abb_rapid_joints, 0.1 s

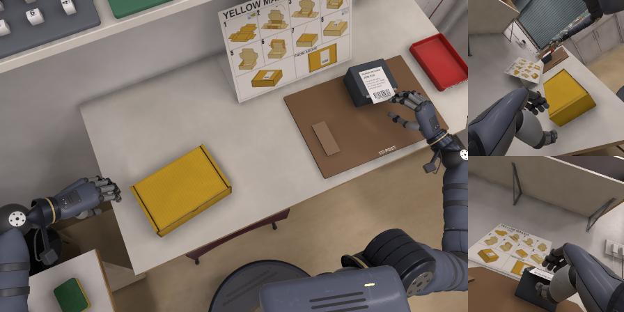R joints 149 143 -132 87 147 -47 -83, 397 -589 956, 84 27 -48, 52 -12 85, 34, tips 15 22 124, 21 72 126, 4 71 125, -12 72 121, -27 74 109. L joints 73 63 -70 88 130 -71 -68, 522 251 1013, 2 -26 -97, -8 96 -26, 45, tips 15 -17 125, 21 -77 125, 4 -77 125, -12 -78 121, -28 -79 109. Torso joints 695. Base. Camera 173 81 1945, 31 -18 -94, -49 -87 0
T_ROB_R: MoveAbsJ [148.8,142.8,-131.9,86.6,147.3,-47.5,-83.2], vmax, fine, tool0;
T_ROB_R: g_MoveTo 34.0;
T_ROB_R: Set_thumb [15.0,22.4,123.9];
T_ROB_R: Set_index [20.9,71.5,125.6];
T_ROB_R: Set_middle [3.7,71.3,124.8];
T_ROB_R: Set_ring [-12.4,71.7,121.4];
T_ROB_R: Set_little [-27.1,74.2,109.1];
T_ROB_L: MoveAbsJ [73.3,62.7,-70.5,87.9,129.5,-70.8,-68.1], vmax, fine, tool0;
T_ROB_L: g_MoveTo 45.4;
T_ROB_L: Set_thumb [14.5,-16.9,124.8];
T_ROB_L: Set_index [21.2,-77.2,124.9];
T_ROB_L: Set_middle [4.3,-77.4,125.5];
T_ROB_L: Set_ring [-12.1,-77.6,121.2];
T_ROB_L: Set_little [-27.5,-79.3,109.4];
Set_torso [695.2];
Set_base [0.0,0.0,0.0];

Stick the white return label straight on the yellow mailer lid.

T_ROB_R: MoveAbsJ [150.7,141.9,-133.4,85.2,146.8,-47.0,-83.3], vmax, fine, tool0;
T_ROB_R: Set_thumb [15.1,22.2,124.0];
T_ROB_R: Set_index [20.9,72.0,125.2];
T_ROB_R: Set_ring [-12.5,72.3,121.4];
T_ROB_R: Set_little [-27.1,74.1,109.1];
T_ROB_L: MoveAbsJ [73.3,62.5,-70.5,87.7,129.5,-70.9,-68.1], vmax, fine, tool0;
T_ROB_L: g_MoveTo 45.3;
T_ROB_L: Set_thumb [14.6,-16.9,124.8];
T_ROB_L: Set_middle [4.3,-77.5,125.5];
T_ROB_L: Set_little [-27.6,-79.4,109.4];
